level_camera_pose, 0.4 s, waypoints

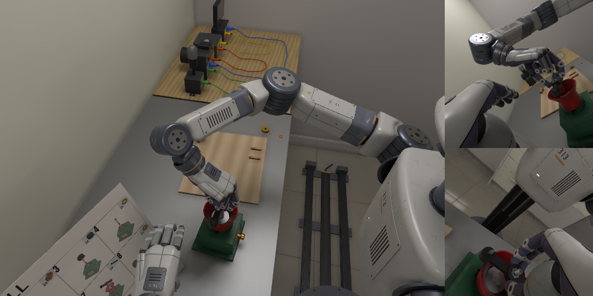R -7 661 447, -1 100 -7, 96 -1 -27, 19, tips 16 29 125, 23 63 125, 7 62 126, -10 43 56, -22 42 51. L -97 632 290, 3 82 57, -5 57 -82, 96, tips 15 12 123, 21 -106 124, 4 -106 125, -13 -107 122, -28 -104 102. Base. Camera 835, 0 72 69, 100 0 0
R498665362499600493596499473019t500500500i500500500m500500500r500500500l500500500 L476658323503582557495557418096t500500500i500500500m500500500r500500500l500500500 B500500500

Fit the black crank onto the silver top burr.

R498665362499600493596499473024t500496500i500503500m500503500l501500500
